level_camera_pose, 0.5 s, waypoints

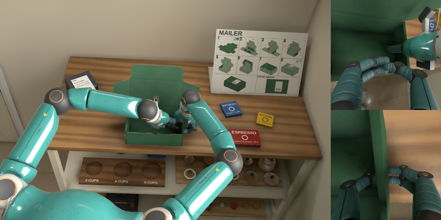R 122 1216 993, -7 99 14, 100 8 -1, 5, tips 0 -11 129, 12 11 129, -12 11 130. L 46 1125 950, 28 84 46, 96 -25 -12, 0, tips 0 3 127, 12 -1 129, -12 -1 129. Base. Camera 1234, 3 74 67, 100 -4 0
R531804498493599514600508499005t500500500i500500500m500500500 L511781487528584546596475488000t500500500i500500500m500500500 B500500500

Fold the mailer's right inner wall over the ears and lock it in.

R531804498492599514600508500018t500492500i500508501m500508501 L512781487528585546596475488000t500501501i500499500m500499500
